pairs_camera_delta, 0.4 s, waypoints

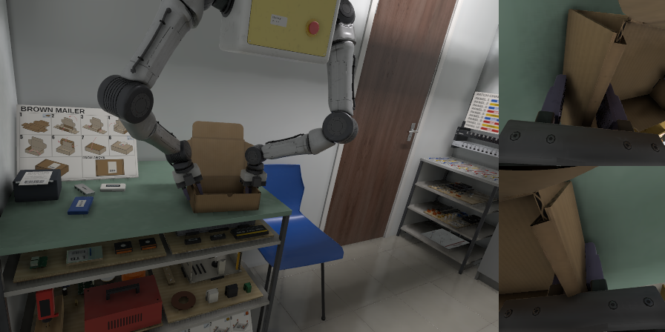R 5 118 1207, -14 94 31, 93 2 36, 12. L -208 101 1118, 23 87 43, 91 -35 22, 39. Base. Camera 1332, 13 -94 -31

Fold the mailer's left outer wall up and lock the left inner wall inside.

R: position x=+0 y=+7 z=+1 | L: position x=-8 y=+3 z=-3 rotation rx=-6.1 ry=-6.1 rz=+16.0 grip=-22 | base forward=+0 left=+0 turn_left=+0.0
